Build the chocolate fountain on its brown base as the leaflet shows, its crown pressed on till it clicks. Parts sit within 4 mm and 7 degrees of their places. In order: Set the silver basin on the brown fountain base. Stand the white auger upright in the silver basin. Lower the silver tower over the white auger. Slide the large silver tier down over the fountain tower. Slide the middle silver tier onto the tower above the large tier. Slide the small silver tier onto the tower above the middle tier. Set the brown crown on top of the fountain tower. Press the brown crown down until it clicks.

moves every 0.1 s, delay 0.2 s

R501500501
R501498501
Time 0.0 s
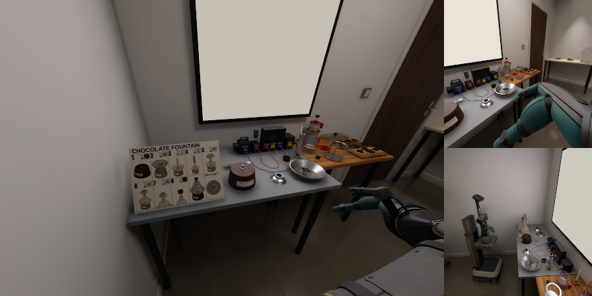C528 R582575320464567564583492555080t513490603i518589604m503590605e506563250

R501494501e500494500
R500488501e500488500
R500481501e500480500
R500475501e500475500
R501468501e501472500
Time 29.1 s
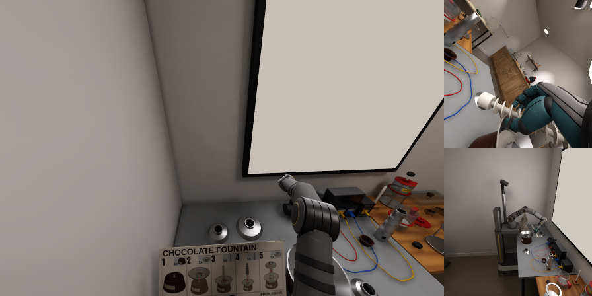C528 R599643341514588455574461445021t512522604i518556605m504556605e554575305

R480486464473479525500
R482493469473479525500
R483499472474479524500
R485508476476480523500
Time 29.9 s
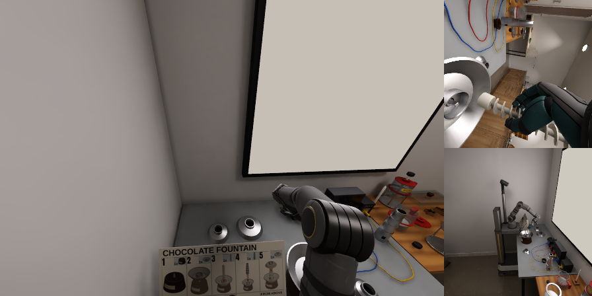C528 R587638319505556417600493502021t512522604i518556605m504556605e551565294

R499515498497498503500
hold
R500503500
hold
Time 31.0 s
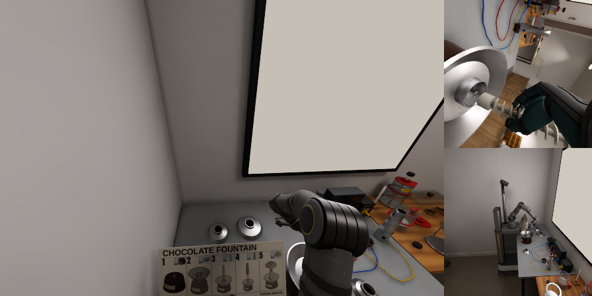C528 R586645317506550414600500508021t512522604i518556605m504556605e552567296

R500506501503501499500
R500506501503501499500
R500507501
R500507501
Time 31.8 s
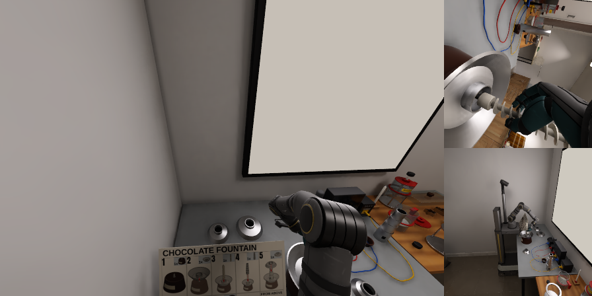C528 R586649318506554416600499506021t512522604i518556605m504556605e552568298

R501507500
R501507500
R500507500
R500506500
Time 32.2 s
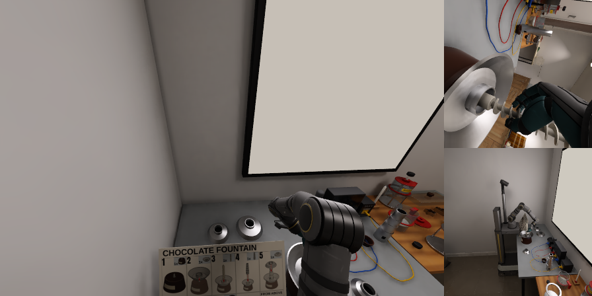C528 R586651318506554416600499507021t512522604i518556605m504556605e553569299

R500504500t502516495
hold
hold
hold
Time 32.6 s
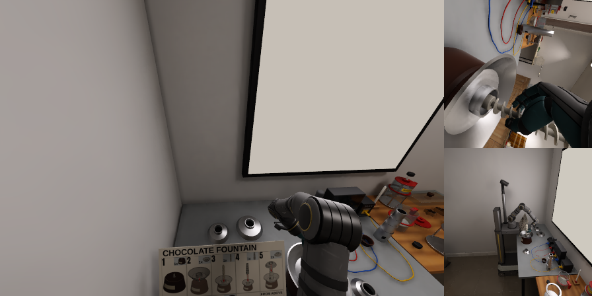C528 R586653318506554416600499506021t512522604i518556605m504556605e553570300

Rt501508498i499495499m500497499
Rt500500501i500499500m500499500
Rt500499500i500501500m500501500
Rt500499500i500502500m500502500
Rt500499500i500503500m500503500
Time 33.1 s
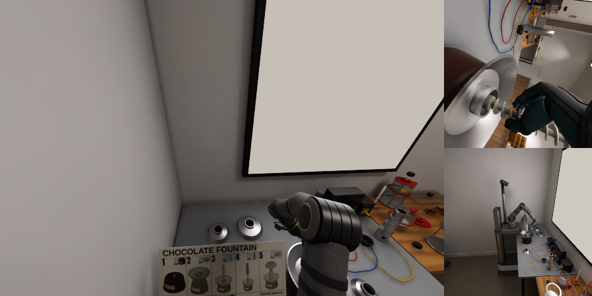C528 R586653318506554416600499506024t512520605i518557605m503557605e553570300

Rt500498500i500503500m500503500
Rt501493500i500508500m500508500
Rt501492500i500508500m500508500
hold
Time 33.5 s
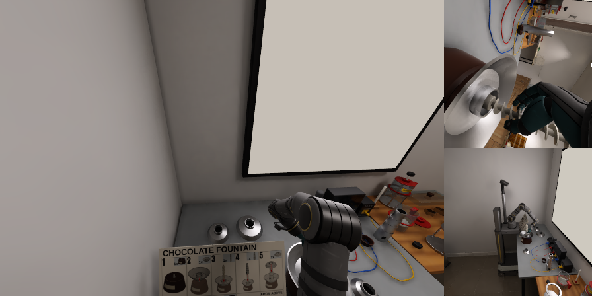C528 R586653318506554416600499506031t512517605i518561606m503561605e553570300

hold
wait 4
R500499502
R500495504
R499486511
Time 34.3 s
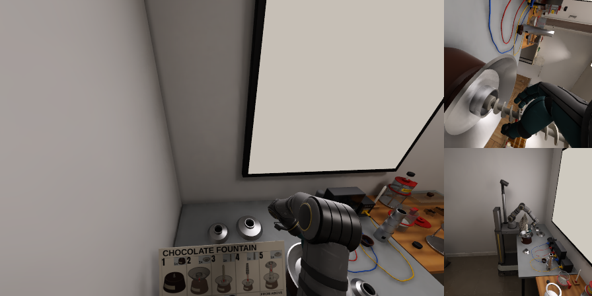C528 R586653318506554416600499506043t513511605i518567605m503567605e553570300

R499475518
R498462528
R498454535
R497453535
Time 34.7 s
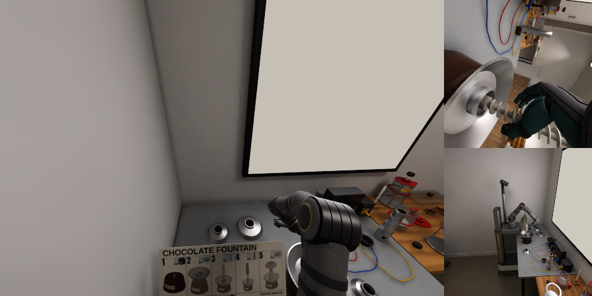C528 R585650320506554416600499506043t513511605i518567605m503567605e553569299

R498459530
R499471521
R499482513
hold
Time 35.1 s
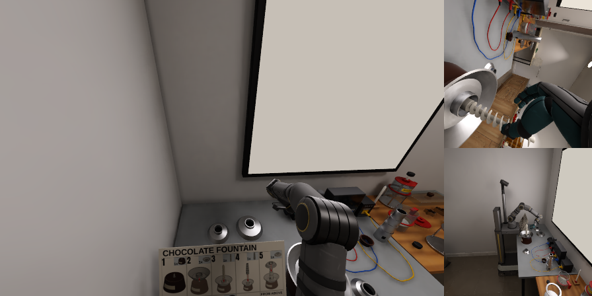C528 R585635332506554416600499506043t513511605i518567605m503567605e551569300

hold
hold
hold
B500499500
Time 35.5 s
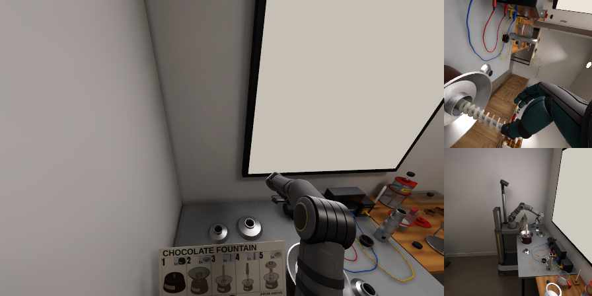C528 R584631334506554416600499506043t513511605i518567605m503567605e551569300

B498493500
R501500500 B495481500
B492466500
B489453500
B487444501
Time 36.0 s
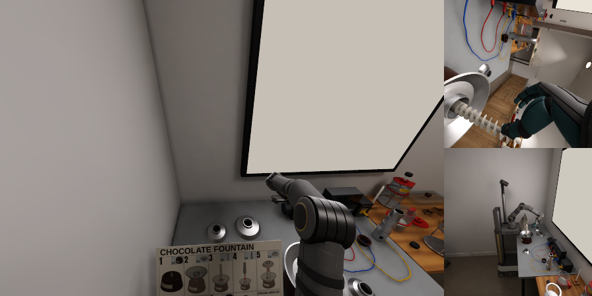C527 R587628331505554416600499505043t513511605i518567605m503567605e552566298

B486439501
B486438501
B486440500
B487446500
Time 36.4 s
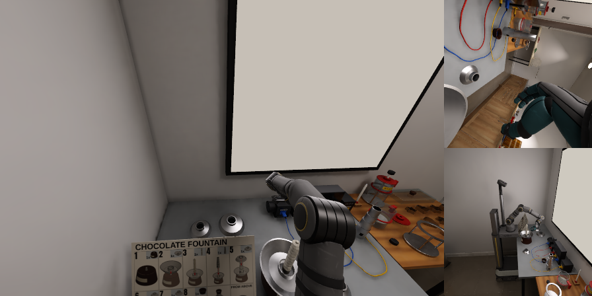C528 R589633335506554416600499507043t513511605i518567605m503567605e552570302

B489454500
B492466500
B495481500
hold
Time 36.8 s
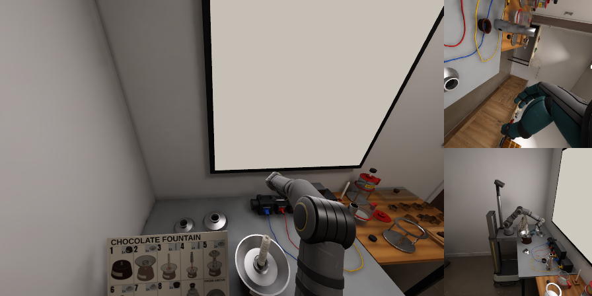C529 R586631333506554416600499506043t513511605i518567605m503567605e551569299

hold
hold
hold
hold
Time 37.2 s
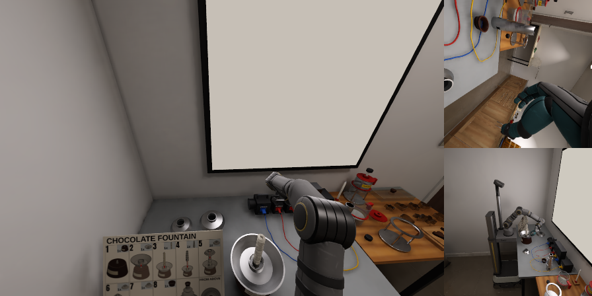C528 R585633336507554416600499507043t513511605i518567605m503567605e552570302

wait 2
R501500501
R506501504502499498500
R516502510507497496500
R529503519512494492500
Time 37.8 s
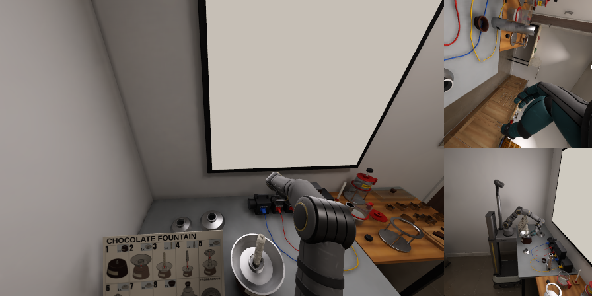C528 R586633336507554416600499507043t513511605i518567605m503567605e552570302

R543502529518490488500
R557500540523486484500
R568494551528481481500e504503502
R577486560530476479500e505504503
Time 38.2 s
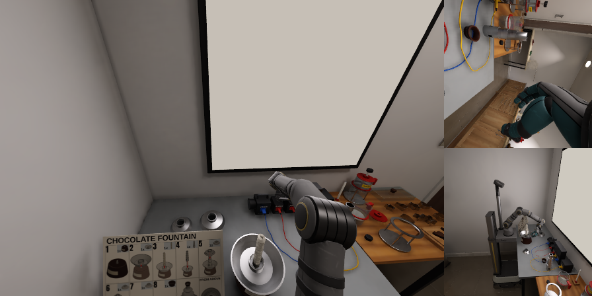C528 R595634342517563425598489513043t513511605i518567605m503567605e553571302

R581475567531471477500e506504502
R580466573530465477500e508505502
R573459575527460479500e509505502
R562456574521456481500e509505501
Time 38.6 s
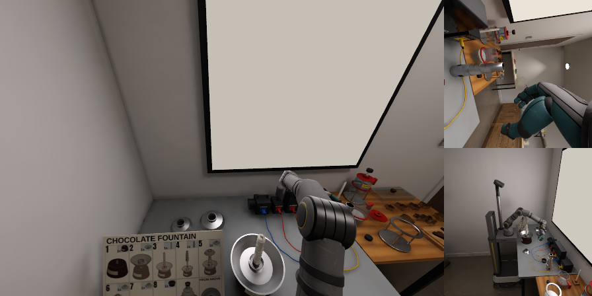C528 R620630362548575456587461528043t513511605i518567605m503567605e556573304

R548459569514453485500e509505501
R534467561505453489500e510505501
R522480549496454494500e510505501
R514495534487458499500e510506501
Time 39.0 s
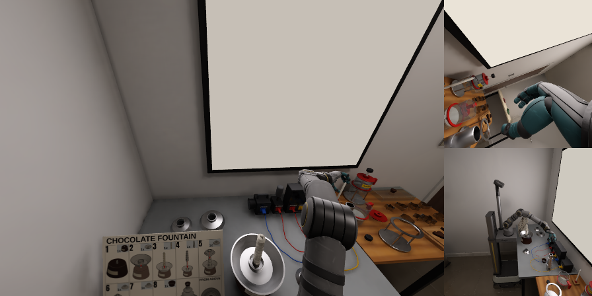C528 R641616387573568502558437551043t513511605i518567605m503567605e559575304

R509509516479464503500e510506501
R508519499473471506500e509506501
R509526483469479508500e509505500
R510527471468486509500e509505500
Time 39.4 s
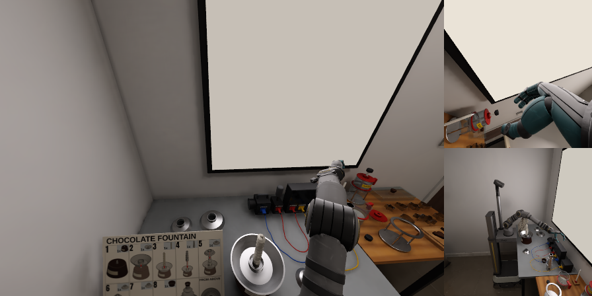C528 R645614398568569525528445579043t513511605i518567605m503567605e561577305

R512526462469493509500e508504499
R512523458472498508500e506504500
R511518460476501506500e505503500
R509512467481502505500e503502500
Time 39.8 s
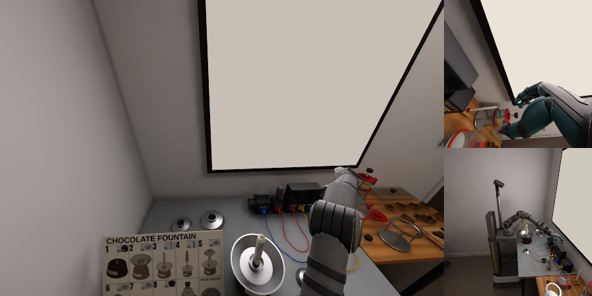C528 R648623389558581509517477596043t513511605i518567605m503567605e564578305

R506507477487502503500e502502501
R503503487492502502500e501501501
hold
hold
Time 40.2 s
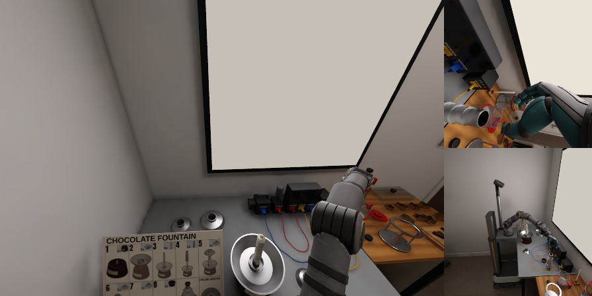C528 R651628378554584491520498598043t513511605i518567605m503567605e565579305

hold
R500500500
hold
Ri500501500m500501500
R500502500
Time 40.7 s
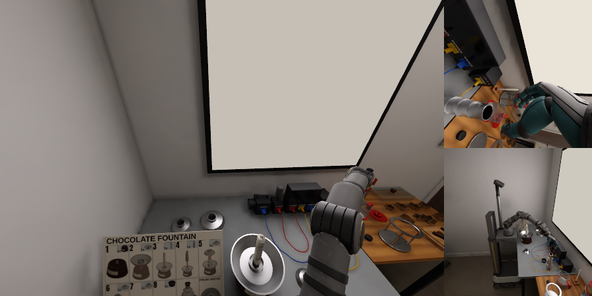C528 R651628378553584489520500598044t513511605i518567605m503567605e565579305

R501509500
R502520500
R503533499
R504544499
R505549499
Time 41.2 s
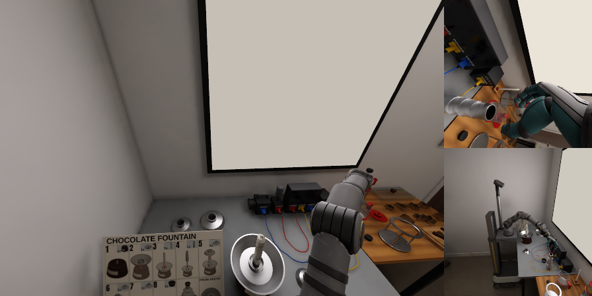C528 R652633377553584489521500598044t513511605i518568605m503568605e566580306

R506545499
R506535499
R504523499
R502513499
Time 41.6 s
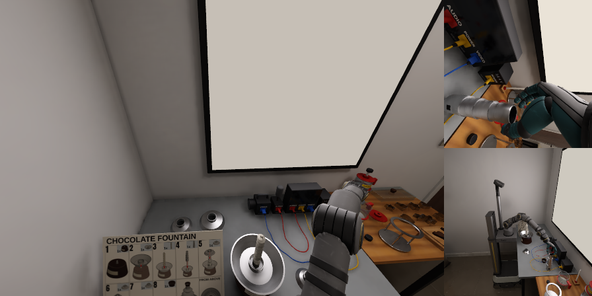C528 R653647377553584489520500598044t513511605i518568605m503568605e569584307

hold
hold
hold
hold
